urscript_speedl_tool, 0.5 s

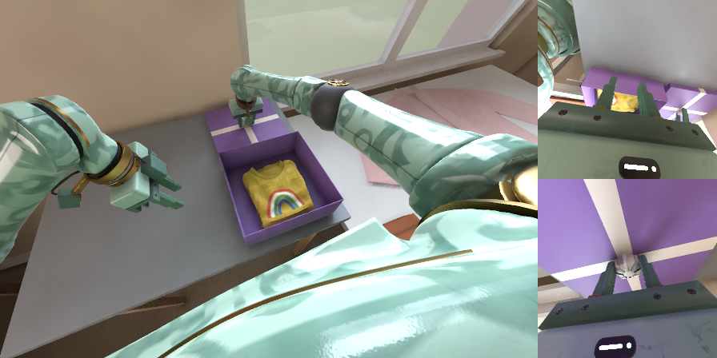R -91 491 577, -12 95 28, -93 -1 -37, 40. L -206 354 179, 25 96 10, -36 -1 93, 36. Base. Head -25 58. Camera 534, 0 85 53, 100 0 0

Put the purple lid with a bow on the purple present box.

speedl(in_tool([-0.005, 0.001, -0.015, 0.00, 0.00, 0.00]), a=5) # right
rq_move(170) # right
speedl(in_tool([0.000, 0.000, 0.000, 0.00, 0.00, 0.00]), a=5) # left
rq_move(171) # left
set_base([0.000, 0.000, 0.000])
set_head([0.00, 0.00])
